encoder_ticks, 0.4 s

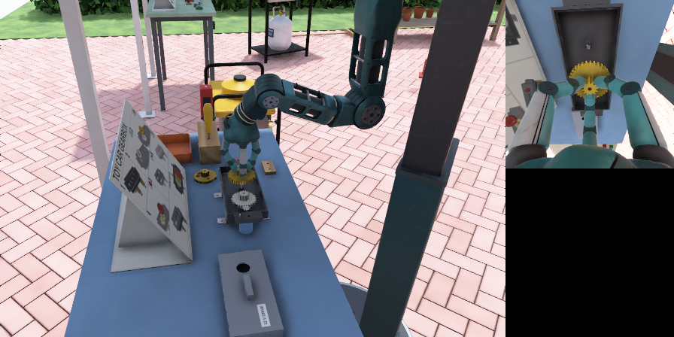R joints -46 -10 122 -24 -80 -144, 313 174 142, 0 0 -100, -99 -11 0, 18, tips 0 -17 152, 15 9 152, -15 9 153. Torso joints 832. Base. Camera -162 962 727, 41 -74 -54, -87 -50 1
1530,1938,3440,1773,1134,410,18,0,-17,152,15,9,152,-15,9,153,832,0,0,2048

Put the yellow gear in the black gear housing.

1538,1929,3425,1778,1165,418,2,0,-8,149,7,3,148,-7,1,148,832,0,0,2048
